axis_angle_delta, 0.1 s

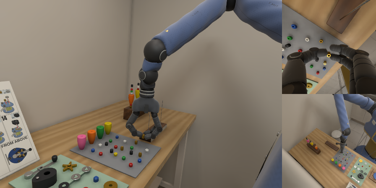R 620 35 46, 0 0 -100, -53 -85 0, 5, tips 0 -16 158, 15 11 160, -15 14 161. Base. Camera 43 453 393, 81 -55 -22, -54 -84 7

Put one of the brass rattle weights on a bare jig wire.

position: 1.2 -1.3 4.7; rotation: -0.02 0.02 -1.00 6.1; gripper: 0.5; thumb: 0.0 0.1 -0.1; index: 0.0 0.1 0.0; middle: 0.0 0.0 0.0
base: 0.0 0.0 0.0
